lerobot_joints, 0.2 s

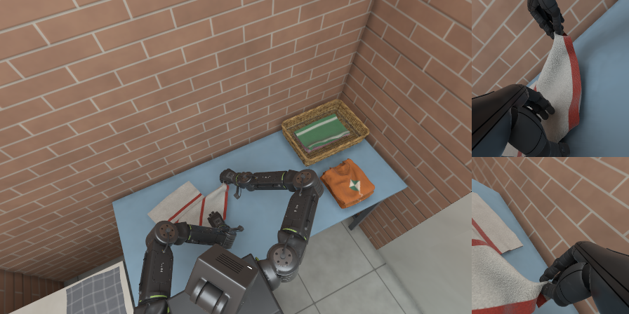R joints 81 55 -117 95 -5 -12 94, 584 -212 101, 29 18 -94, 82 46 34, 0, tips 10 34 103, 18 44 106, 1 44 106, -10 39 103, -24 40 92. L joints 80 -14 -134 90 31 -81 136, 436 -105 26, 24 1 -97, -97 -4 -24, 44, tips 13 -11 105, 18 -67 105, 3 -68 105, -10 -68 102, -23 -70 91. Torso joints 778. Base. Camera -30 -69 1328, 49 -18 -85, -45 -89 -7
{"right_j1.pos": 81.2, "right_j2.pos": 54.8, "right_j3.pos": -116.5, "right_j4.pos": 95.2, "right_j5.pos": -4.6, "right_j6.pos": -12.1, "right_j7.pos": 93.5, "right_grip.pos": 0, "right_thumb_x.pos": 10.0, "right_thumb_y.pos": 34.3, "right_thumb_z.pos": 103.2, "right_index_x.pos": 18.2, "right_index_y.pos": 44.5, "right_index_z.pos": 106.1, "right_middle_x.pos": 0.6, "right_middle_y.pos": 44.0, "right_middle_z.pos": 106.4, "right_ring_x.pos": -10.5, "right_ring_y.pos": 38.7, "right_ring_z.pos": 102.5, "right_little_x.pos": -23.5, "right_little_y.pos": 39.9, "right_little_z.pos": 92.2, "left_j1.pos": 79.6, "left_j2.pos": -14.3, "left_j3.pos": -133.8, "left_j4.pos": 89.6, "left_j5.pos": 31.5, "left_j6.pos": -81.1, "left_j7.pos": 135.7, "left_grip.pos": 55, "left_thumb_x.pos": 12.8, "left_thumb_y.pos": -10.9, "left_thumb_z.pos": 104.5, "left_index_x.pos": 17.7, "left_index_y.pos": -67.5, "left_index_z.pos": 105.1, "left_middle_x.pos": 3.4, "left_middle_y.pos": -67.9, "left_middle_z.pos": 105.1, "left_ring_x.pos": -10.4, "left_ring_y.pos": -68.2, "left_ring_z.pos": 102.0, "left_little_x.pos": -23.2, "left_little_y.pos": -69.8, "left_little_z.pos": 91.4, "t1.pos": 777.8, "forward.pos": 0.0, "left.pos": 0.0, "turn_left.pos": 0.0}

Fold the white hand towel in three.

{"right_j1.pos": 81.2, "right_j2.pos": 54.8, "right_j3.pos": -116.5, "right_j4.pos": 95.2, "right_j5.pos": -4.7, "right_j6.pos": -12.1, "right_j7.pos": 93.5, "right_grip.pos": 0, "right_thumb_x.pos": 15.5, "right_thumb_y.pos": 57.8, "right_thumb_z.pos": 91.5, "right_index_x.pos": 16.1, "right_index_y.pos": 27.7, "right_index_z.pos": 98.6, "right_middle_x.pos": 4.2, "right_middle_y.pos": 34.2, "right_middle_z.pos": 101.6, "right_ring_x.pos": -10.4, "right_ring_y.pos": 39.3, "right_ring_z.pos": 102.4, "right_little_x.pos": -23.5, "right_little_y.pos": 39.9, "right_little_z.pos": 92.2, "left_j1.pos": 78.3, "left_j2.pos": -14.4, "left_j3.pos": -133.9, "left_j4.pos": 88.3, "left_j5.pos": 30.5, "left_j6.pos": -80.8, "left_j7.pos": 135.4, "left_grip.pos": 55, "left_thumb_x.pos": 12.8, "left_thumb_y.pos": -10.7, "left_thumb_z.pos": 104.5, "left_index_x.pos": 17.7, "left_index_y.pos": -67.9, "left_index_z.pos": 105.1, "left_middle_x.pos": 3.4, "left_middle_y.pos": -68.0, "left_middle_z.pos": 105.0, "left_ring_x.pos": -10.4, "left_ring_y.pos": -68.4, "left_ring_z.pos": 102.0, "left_little_x.pos": -23.1, "left_little_y.pos": -69.9, "left_little_z.pos": 91.4, "t1.pos": 778.1, "forward.pos": 0.0, "left.pos": 0.0, "turn_left.pos": 0.0}
